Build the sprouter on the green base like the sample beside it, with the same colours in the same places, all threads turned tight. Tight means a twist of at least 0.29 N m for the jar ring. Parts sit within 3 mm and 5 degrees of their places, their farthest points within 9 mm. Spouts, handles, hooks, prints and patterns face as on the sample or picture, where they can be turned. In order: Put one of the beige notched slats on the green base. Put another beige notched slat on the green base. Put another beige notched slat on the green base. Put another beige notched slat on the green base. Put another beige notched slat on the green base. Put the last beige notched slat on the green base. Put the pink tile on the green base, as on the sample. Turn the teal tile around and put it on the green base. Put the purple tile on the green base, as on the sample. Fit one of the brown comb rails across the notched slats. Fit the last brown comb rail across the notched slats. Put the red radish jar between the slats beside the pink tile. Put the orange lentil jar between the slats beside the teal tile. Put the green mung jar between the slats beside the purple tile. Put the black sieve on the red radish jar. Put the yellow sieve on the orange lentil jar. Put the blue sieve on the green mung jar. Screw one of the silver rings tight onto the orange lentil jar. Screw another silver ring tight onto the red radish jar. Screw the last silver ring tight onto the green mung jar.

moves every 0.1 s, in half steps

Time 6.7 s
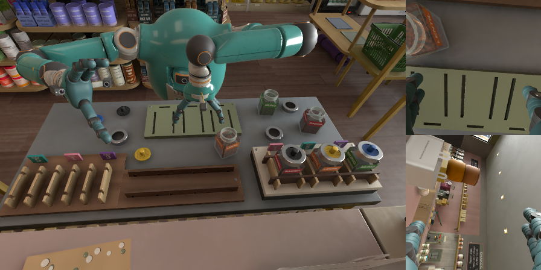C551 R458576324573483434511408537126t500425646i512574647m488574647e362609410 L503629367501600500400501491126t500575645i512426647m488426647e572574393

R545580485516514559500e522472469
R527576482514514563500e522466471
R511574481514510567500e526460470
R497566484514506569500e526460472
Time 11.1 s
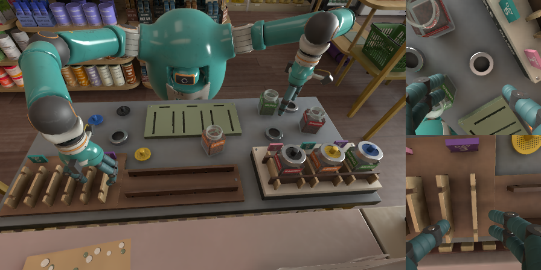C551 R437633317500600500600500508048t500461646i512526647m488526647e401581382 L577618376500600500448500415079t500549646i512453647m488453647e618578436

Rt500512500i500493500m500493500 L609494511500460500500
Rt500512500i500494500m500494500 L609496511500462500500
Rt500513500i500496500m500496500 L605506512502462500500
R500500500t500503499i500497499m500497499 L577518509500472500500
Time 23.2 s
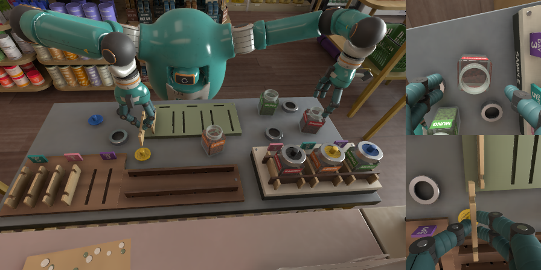C551 R460625360502600497600499507000t500492644i512509646m488509646e391570394 L607621379500600500483500401082t500550645i512451647m488451647e624583450

R567502578
R565506576500500498500
R563516574500500498500
R558532571500500496500e535486490
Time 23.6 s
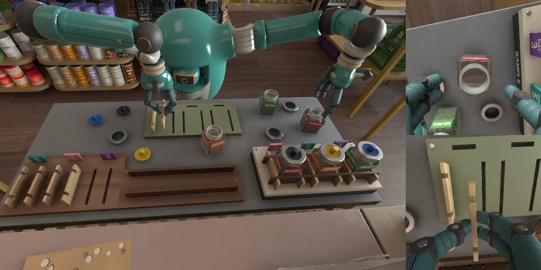C551 R474627377503600496600497507000t500492644i512509646m488509646e397567392 L607621379500600500483500401082t500550645i512451647m488451647e624583450

R545542553
R524546527
R506536508
R500516502
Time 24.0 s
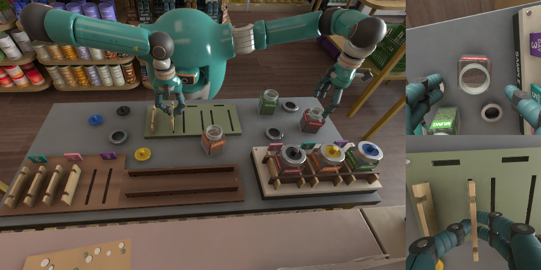C551 R478636382504600496600496507000t500492644i512509646m488509646e402567389 L607621379500600500483500401082t500550645i512451647m488451647e624583450

hold
R500500500
hold
R500502498
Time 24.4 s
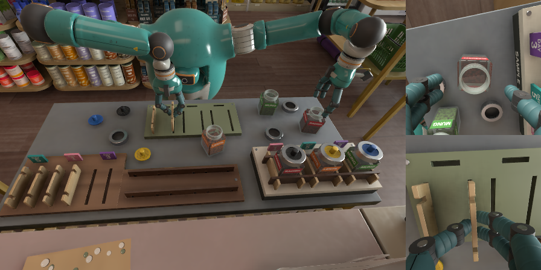C551 R478636383504600496600496507000t500492644i512509646m488509646e402567389 L607621379500600500483500401082t500550645i512451647m488451647e624583450

R500506498500500498500
R500508498
R500508500
R500508502
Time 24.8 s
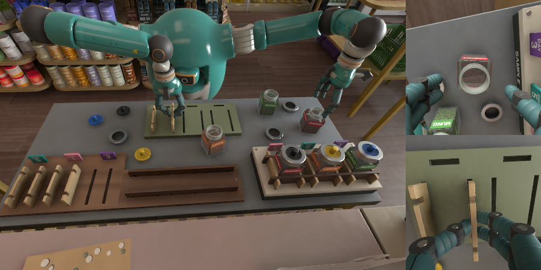C551 R478637382505600496600495507000t500492644i512509646m488509646e401568389 L607621379500600500483500401082t500550645i512451647m488451647e624583450

R500506504
R498506502
R500506500504500500500
R500508496506500500500
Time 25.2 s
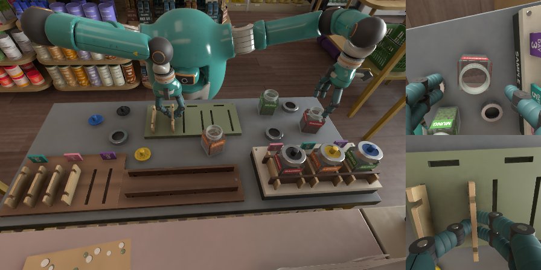C551 R478639383505600498600495507000t500492644i512509646m488509646e401569388 L607621379500600500483500401082t500550645i512451647m488451647e624583450

R500512494506500500500
R500510496506500500500
hold
Rt500526483i500477487m500477487
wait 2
Rt500514493i500488495m500488495
